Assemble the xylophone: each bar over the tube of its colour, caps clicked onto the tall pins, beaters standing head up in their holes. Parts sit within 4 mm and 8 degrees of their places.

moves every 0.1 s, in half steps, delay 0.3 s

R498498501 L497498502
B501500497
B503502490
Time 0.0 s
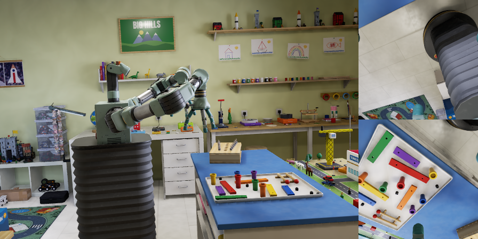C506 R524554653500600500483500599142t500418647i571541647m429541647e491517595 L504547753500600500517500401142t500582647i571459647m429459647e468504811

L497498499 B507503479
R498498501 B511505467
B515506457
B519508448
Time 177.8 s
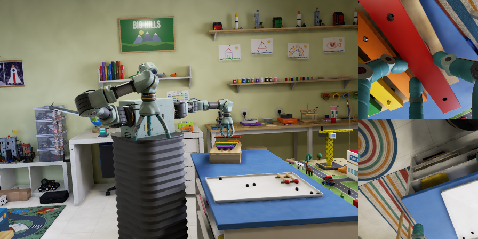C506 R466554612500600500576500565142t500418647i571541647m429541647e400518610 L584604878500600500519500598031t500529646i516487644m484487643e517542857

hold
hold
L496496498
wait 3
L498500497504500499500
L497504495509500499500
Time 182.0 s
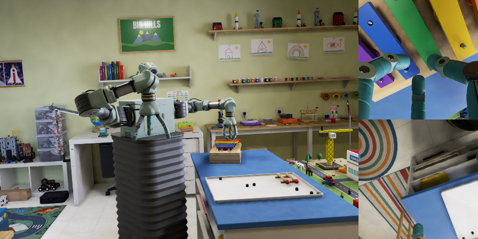C506 R466554612500600500576500565142t500418647i571541647m429541647e400517610 L583600830500600505520495598026t500521647i518489647m482490647e519544856

L498514361
L496516362
L495516361497502499500
L495516361
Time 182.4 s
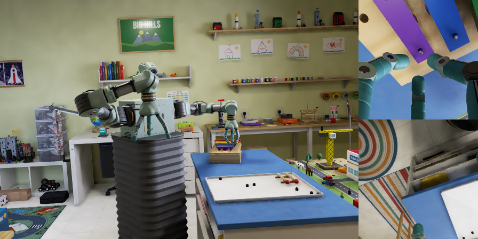C506 R466554612500600500576500565142t500418647i571541647m429541647e400517610 L583603807500600504521496598026t500521647i518489647m482490647e530548852

L495516361
L496516362497502499500e605492424
L496514362
L496514362
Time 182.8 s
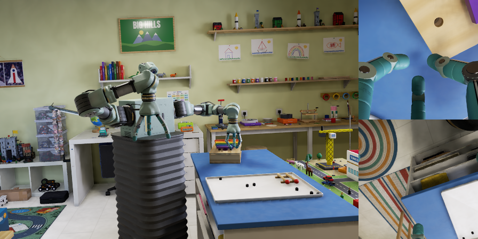C506 R466554612500600500576500565142t500418647i571541647m429541647e400517610 L582607783500600503522497597026t500521647i518489647m482490647e547549842

L496514362498502501500
L496516362
L496516362496502501500
L495516361
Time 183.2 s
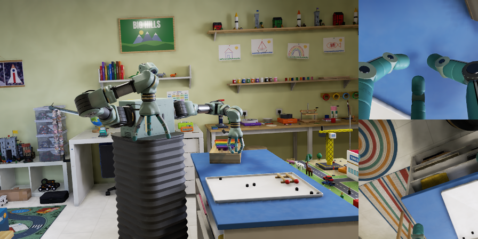C506 R466554612500600500576500565142t500418647i571541647m429541647e400517610 L582610760500600503523497597026t500521647i518489647m482490647e565544827

L495516361
L495516361e558476354
L496516362497502499500e547482352
L498516361
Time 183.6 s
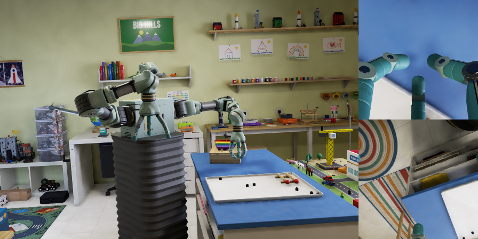C506 R466554612500600500576500565142t500418647i571541647m429541647e399517610 L582613737500600502524498597026t500521647i518489647m482490647e578537804

L498516361
L496516362497502499500
L496516362
L496516362
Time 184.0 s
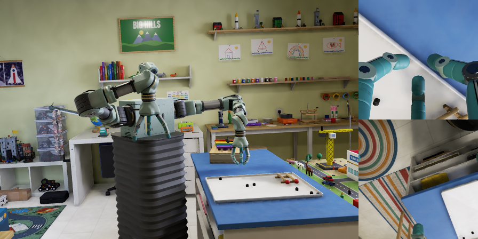C506 R466554611500600500576500565142t500418647i571541647m429541647e399517610 L581616711500600501525499597026t500521647i518489647m482490647e585535780

L496516362
L496518365
L497522374
L497528403
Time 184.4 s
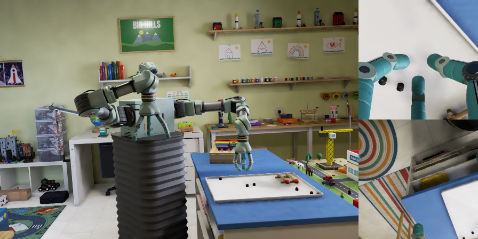C506 R466554611500600500576500565142t500418647i571541647m429541647e399517610 L581619690500600501526499597026t500521647i518489647m482490647e585537757

L500530435497502499500
L499522470
hold
hold
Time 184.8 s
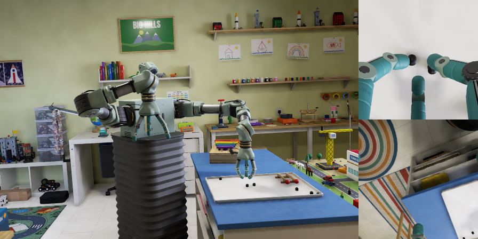C506 R466555611500600500576500565142t500418647i571541647m429541647e399517610 L580624672500600501526499597026t500521647i518489647m482490647e581542739

L499498503
hold
hold
hold
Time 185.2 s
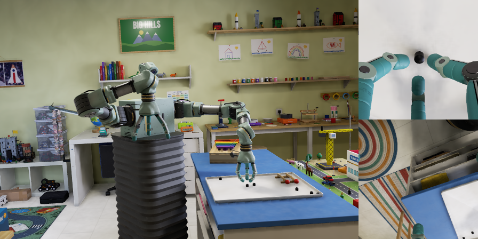C506 R466554611500600500576500565142t500418647i571541647m429541647e399517610 L580625670500600500526500596026t500521647i518489647m482490647e581543737

L499498503
L501498504
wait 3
L499512503e497508488
L499526503e495516486
L499536503e494522485
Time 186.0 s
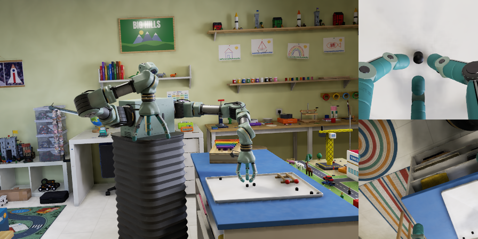C506 R466554611500600500576500565142t500418647i571541647m429541647e399517610 L581626671500600500526500596026t500521647i518489647m482490647e581543738

L498532501
L499520503
L499510503
hold
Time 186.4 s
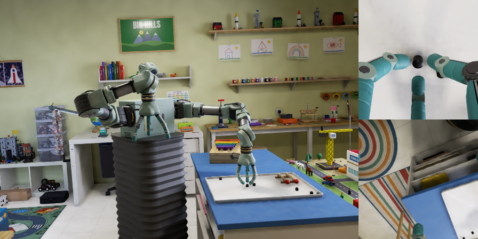C506 R466554611500600500576500565142t500418647i571541647m429541647e399517610 L581630671500600500526500596026t500521647i518489647m482490647e580545737

Lt500495500i496502500m503502500
Lt500494500i496503500m504502500
Lt500494500i496503500m504502500
Lt500494500i496503500m504502500
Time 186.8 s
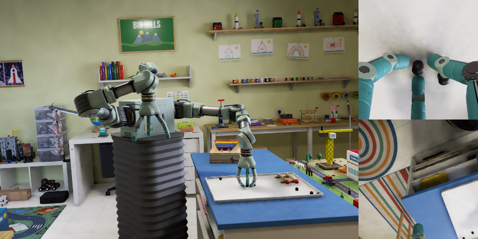C506 R466554611500600500576500565142t500418647i571541647m429541647e399517610 L581632671500600500526500596026t500521647i518489647m482490647e580546736

Lt500494500i495503500m504503500
Lt500494500i495503500m504503500
Lt500498499i498501499m502501499
Lt500495497i494504496m506504496
